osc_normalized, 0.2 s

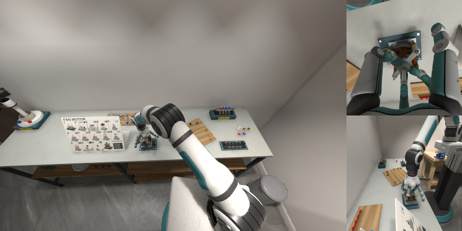R 480 475 948, 1 -1 -100, 82 57 0, 22, tips 0 -19 131, 89 -29 145, 11 15 132, -11 15 132, -95 -31 143. Base. Camera 20 200 1808, 64 7 -76, 12 -99 0

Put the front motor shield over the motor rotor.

[0.004, 0.001, -0.003, 0.000, 0.000, 0.000, 0.91, 0.000, -0.022, 0.019, 0.000, 0.000, 0.000, 0.022, 0.026, 0.019, -0.018, 0.015, 0.020, 0.023, 0.009, 0.015, 0.000, 0.000, 0.000]
